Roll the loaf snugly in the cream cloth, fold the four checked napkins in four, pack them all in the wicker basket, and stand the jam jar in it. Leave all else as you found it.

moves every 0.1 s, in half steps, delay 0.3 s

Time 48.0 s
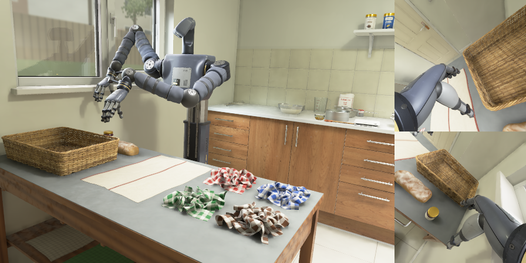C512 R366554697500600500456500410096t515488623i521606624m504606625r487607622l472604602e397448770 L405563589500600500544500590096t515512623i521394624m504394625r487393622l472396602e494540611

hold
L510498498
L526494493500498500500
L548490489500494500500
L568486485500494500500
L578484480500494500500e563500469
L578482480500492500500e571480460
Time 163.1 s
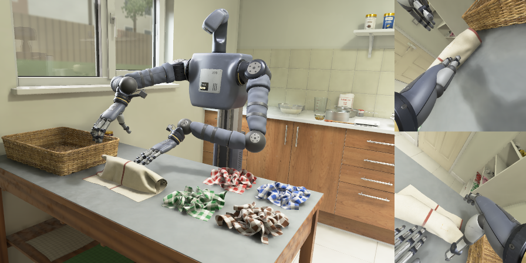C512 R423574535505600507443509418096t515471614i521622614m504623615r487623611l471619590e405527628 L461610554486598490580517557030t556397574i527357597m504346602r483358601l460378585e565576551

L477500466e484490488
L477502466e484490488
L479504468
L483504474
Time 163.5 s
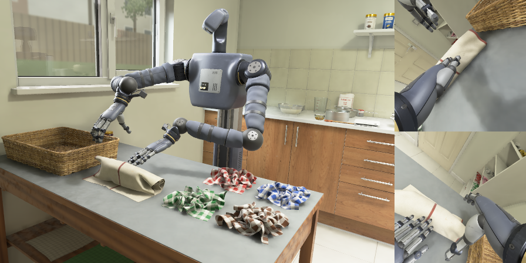C512 R423574535505600507443509418096t515471614i521622614m504623615r487623611l471619590e405527628 L457608548486598490580517557030t556397574i527357597m505346602r483358601l460378585e562573547

L488502484
L494502490
hold
hold
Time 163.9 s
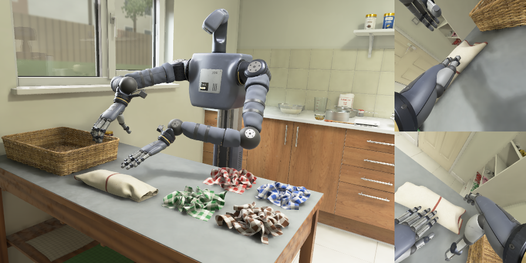C512 R423574535505600507443509418096t515471614i521622614m504623615r487623611l471619590e405527627 L452609541486598490580517557030t556397574i527357597m505346602r483358601l460378585e558571545

hold
hold
hold
Lr500501500
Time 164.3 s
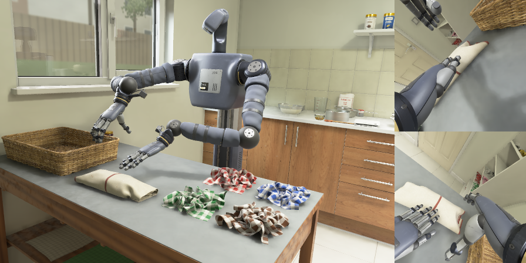C512 R423574535505600507443509418096t515471614i521622614m504623615r487623611l471619590e405527627 L451609539486598490580517557030t556397574i527357597m505346602r483358601l460378585e558571545

Lr500497496
R500500498 L504498500
R500504494 L514494500
R502508490498500502500 L530486499500502498500
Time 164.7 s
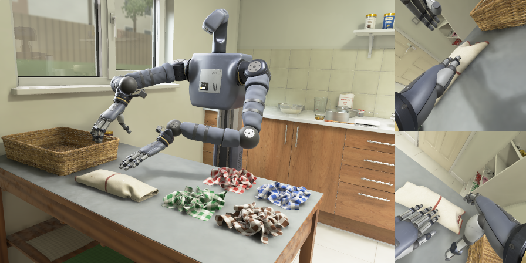C512 R423574535505600507443509418096t515471614i521622614m504623615r487623611l471619590e405527628 L451609539486598490580517557030t556397574i527357597m505346602r483359602l460378585e558571545

R504512486496500502500 L546478499502504498500
R504516480496500502500 L560474497502504496500
R502518478496498502500 L564472497502506496500
R502518478496498504500 L564472497504506496500e555478475
